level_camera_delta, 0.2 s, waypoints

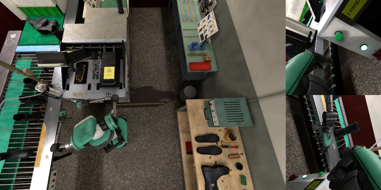R -794 1468 274, -37 86 35, -84 -14 -53, 0, tips 21 44 81, 17 48 125, 7 44 74, -10 40 66, -22 38 60. L -1133 1696 196, -40 91 10, 17 18 -97, 96, tips 15 12 123, 21 -104 125, 4 -106 125, -12 -107 122, -28 -105 102. Base. Camera 2448, 1 96 27, 100 -1 0

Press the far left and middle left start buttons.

R497553508510509505500t501501500i500500500m500500500r500500500l500500500 L504536536501498501500t500499500i500498499m500501500r500500500l500501501 B500500500
